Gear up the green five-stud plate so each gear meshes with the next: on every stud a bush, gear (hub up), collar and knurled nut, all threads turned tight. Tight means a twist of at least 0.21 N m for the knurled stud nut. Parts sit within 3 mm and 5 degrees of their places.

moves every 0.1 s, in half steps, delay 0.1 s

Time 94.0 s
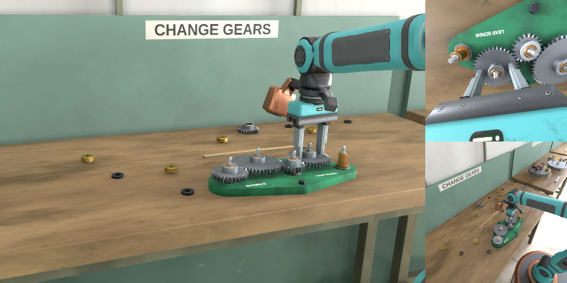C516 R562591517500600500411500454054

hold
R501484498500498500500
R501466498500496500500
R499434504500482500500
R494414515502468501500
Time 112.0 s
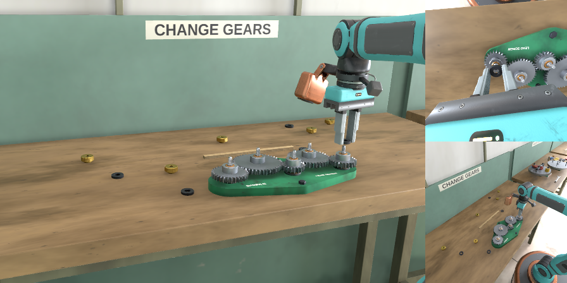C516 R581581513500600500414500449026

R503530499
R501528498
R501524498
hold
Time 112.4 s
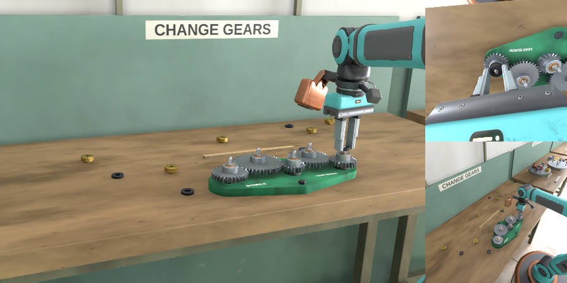C516 R581586513500600500414500449026

hold
hold
hold
R501500498500500500510
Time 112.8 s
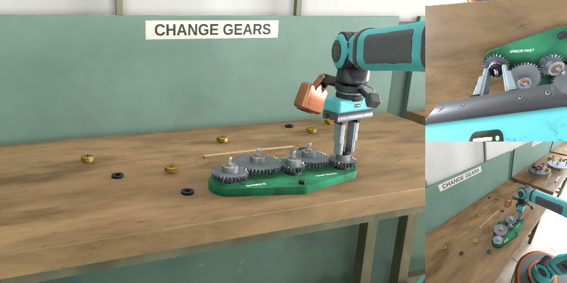C516 R581587513500600500414500449026

R501498498500500500521
hold
hold
hold
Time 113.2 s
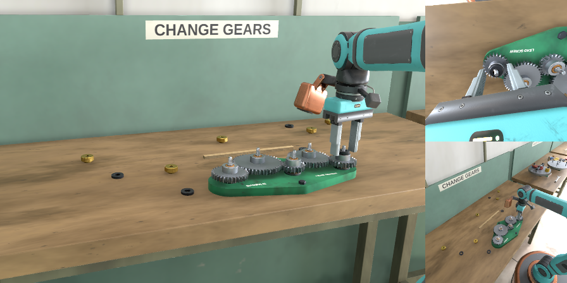C516 R581587513500600500414500449047

R501486498
R500470500
R497448514500496500500
R491434533500494500500
R479454569500492500500
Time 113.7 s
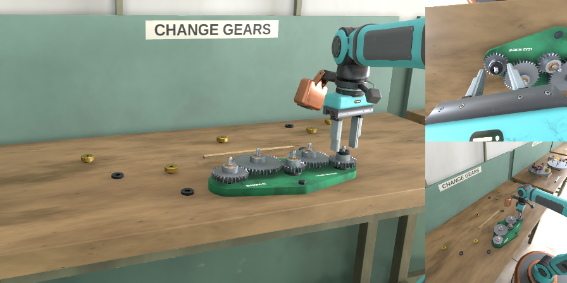C516 R581582514500600500414500448047

R465488605500492500500
R458522630500490500500
R454540639500490500500
R456548635500490500500
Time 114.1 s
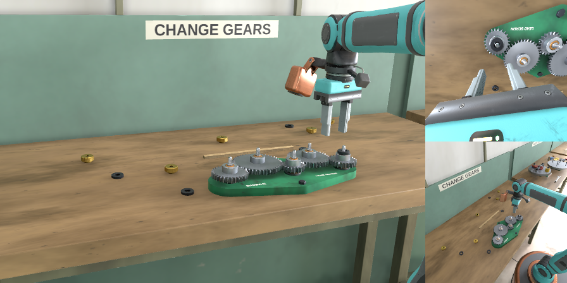C516 R575581530500600500417500444047

R459550626500490500500
R465550606
R472546583502494501500
R480538557
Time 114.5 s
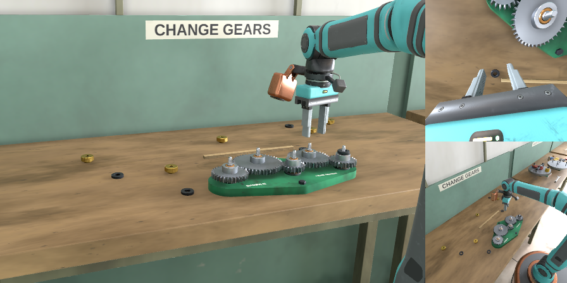C516 R569589550500600499420500440047

R488530532
R494518515
hold
hold
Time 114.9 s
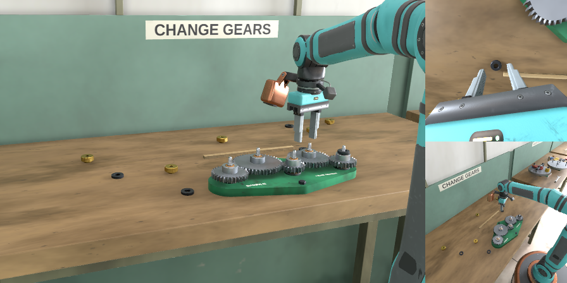C516 R567593555500600500421500439047

hold
hold
R501506498
R501514498
R501526498
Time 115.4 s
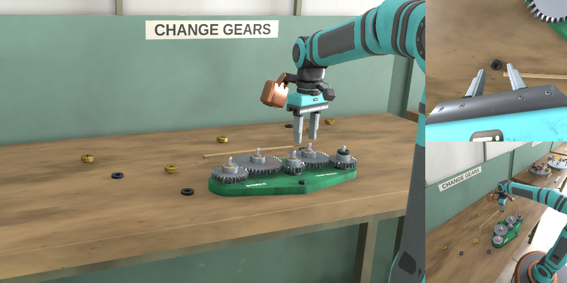C516 R567594556500600500421500439047

R499532497
R499530497
R499522497
R501512498
